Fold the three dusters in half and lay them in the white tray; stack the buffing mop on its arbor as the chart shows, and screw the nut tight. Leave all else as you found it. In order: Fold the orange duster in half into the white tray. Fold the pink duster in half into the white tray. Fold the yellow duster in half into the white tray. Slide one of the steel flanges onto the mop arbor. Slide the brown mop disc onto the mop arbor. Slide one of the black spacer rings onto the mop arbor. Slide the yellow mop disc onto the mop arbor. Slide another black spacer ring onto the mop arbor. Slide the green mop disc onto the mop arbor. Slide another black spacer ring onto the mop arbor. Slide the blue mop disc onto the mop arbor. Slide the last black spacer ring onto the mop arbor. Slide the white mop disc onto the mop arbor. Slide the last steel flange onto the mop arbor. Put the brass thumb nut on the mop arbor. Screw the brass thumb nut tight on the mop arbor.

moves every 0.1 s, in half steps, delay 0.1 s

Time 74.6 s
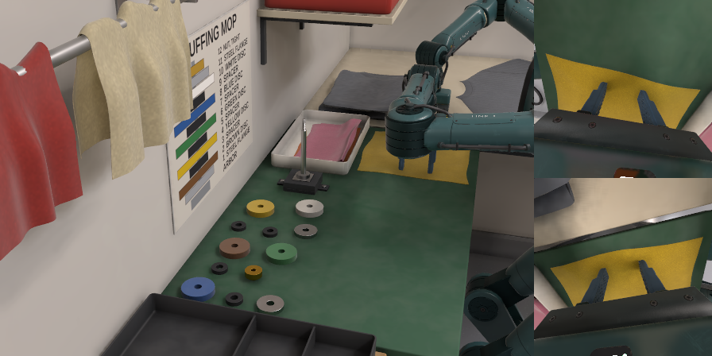C526 R600673656500600500595500470055e654596703 L586673611500600500405500530055e566618538

R500506500 L500506500
hold
hold
R500504502 L500506500
hold
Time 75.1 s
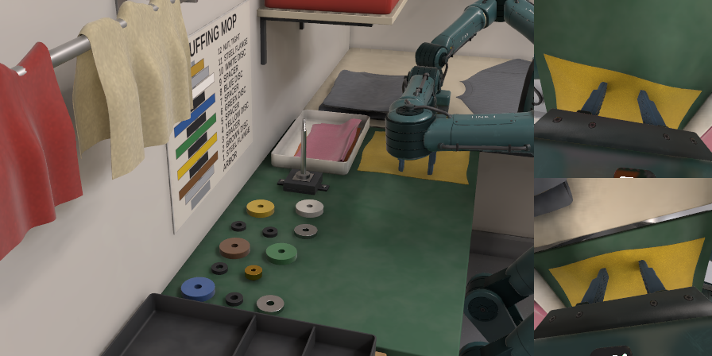C526 R600674656500600500595500470055e654597703 L586673611499600500405499530055e566619538

hold
R500504500500500500496 L500506500500500500495
hold
hold
R498504502
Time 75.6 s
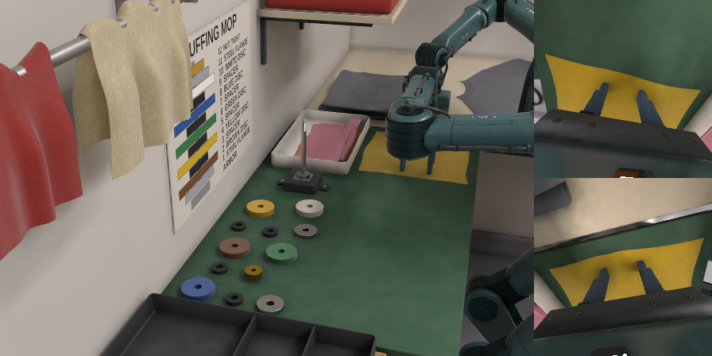C526 R601674656500600500595500470051e654597703 L586673611499600500405499530051e566619538

R498504502500500502493 L500506500500500500494
hold
hold
hold
R498504502500500500494 L498506500500500500494
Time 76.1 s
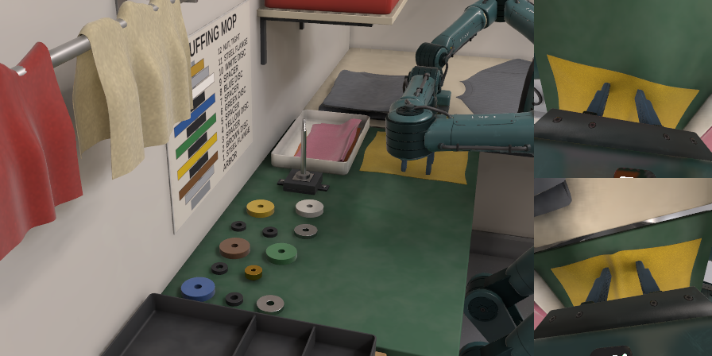C526 R601674656500600500595500470045e654597703 L586673611499600500405499530045e566619538

hold
hold
hold
R498504502500500502494 L498506500498500500493
